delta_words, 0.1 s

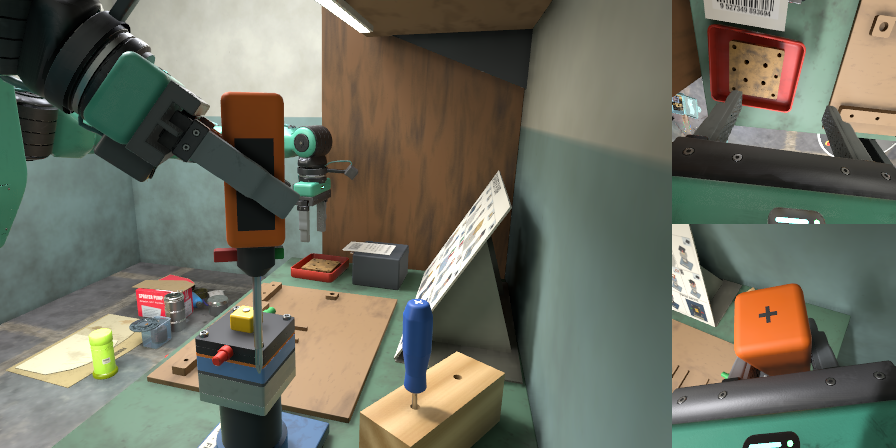R -45 57 325, 78 60 17, 22 -1 -97, 42. L -52 270 1001, 1 100 1, -35 1 -94, 85. Base. Camera 387, 0 24 97, 100 -1 0

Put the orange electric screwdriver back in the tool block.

R right 50 down 7 away 7 cw 10 tipright 1 close 10 L left 8 up 14 near 21 tipaway 0 B500500500
